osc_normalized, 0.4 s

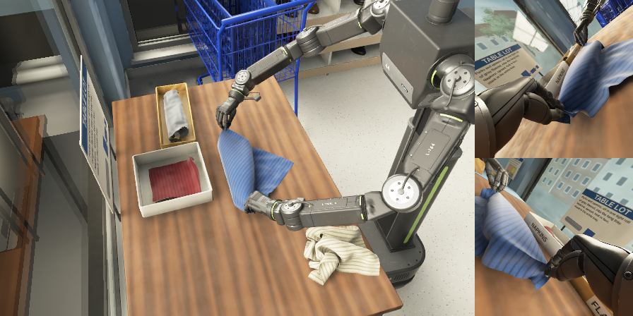R 632 -245 856, 26 34 -90, 71 57 42, 0, tips 13 30 106, 16 42 105, 2 40 106, -11 39 102, -23 40 91. L 609 147 856, 26 -34 -90, -55 71 -43, 0, tips 13 -31 105, 21 -38 104, 5 -39 106, -11 -38 103, -24 -40 92. Base. Camera 770 876 1906, -11 -67 -74, -98 19 -3

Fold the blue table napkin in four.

[0.015, 0.006, -0.027, 0.000, 0.000, 0.000, 1.00, 0.000, 0.000, 0.000, 0.000, 0.000, 0.000, 0.000, 0.000, 0.000, 0.000, 0.000, 0.000, 0.000, 0.000, 0.000, 0.019, -0.005, -0.025, 0.000, 0.000, 0.000, 1.00, 0.000, 0.000, 0.000, 0.000, 0.000, 0.000, 0.000, 0.000, 0.000, 0.000, 0.000, 0.000, 0.000, 0.000, 0.000, 0.000, 0.000, 0.000]
